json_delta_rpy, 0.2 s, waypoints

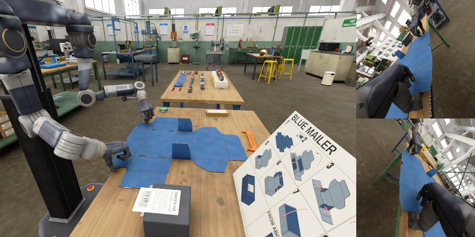R 395 -180 807, 25 17 -95, 32 91 24, 19, tips 15 21 110, 17 68 108, 6 43 74, -10 40 67, -21 39 59. L 392 184 808, 25 -17 -95, -34 91 -25, 18, tips 15 -23 109, 17 -67 108, 6 -43 75, -10 -40 66, -22 -39 60. Base. Camera 681 -725 1262, -11 91 -41, 99 11 0

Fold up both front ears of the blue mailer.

{"right": {"position": {"x": -0.3, "y": 7.9, "z": 10.1}, "rotation": {"roll": 6.7, "pitch": -2.0, "yaw": -0.1}, "grip": 0.05, "thumb": {"thumb_x": 3.0, "thumb_y": 8.0, "thumb_z": -4.0}, "index": {"index_x": -0.1, "index_y": 0.5, "index_z": 0.6}, "middle": {"middle_x": 0.0, "middle_y": 0.1, "middle_z": -0.3}, "ring": {"ring_x": -0.1, "ring_y": 0.8, "ring_z": 0.0}, "little": {"little_x": 0.6, "little_y": 0.0, "little_z": 0.1}}, "left": {"position": {"x": -0.6, "y": -7.2, "z": 10.0}, "rotation": {"roll": -6.3, "pitch": -2.3, "yaw": 0.1}, "grip": 0.03, "thumb": {"thumb_x": 3.1, "thumb_y": -5.2, "thumb_z": -2.8}, "index": {"index_x": -0.1, "index_y": 0.0, "index_z": -0.1}, "middle": {"middle_x": 0.0, "middle_y": -0.5, "middle_z": -0.1}, "ring": {"ring_x": -0.1, "ring_y": 0.1, "ring_z": -0.5}, "little": {"little_x": 0.6, "little_y": 0.1, "little_z": -0.3}}, "base": {"forward": 0.2, "left": 0.0, "turn_left": 0.0}}
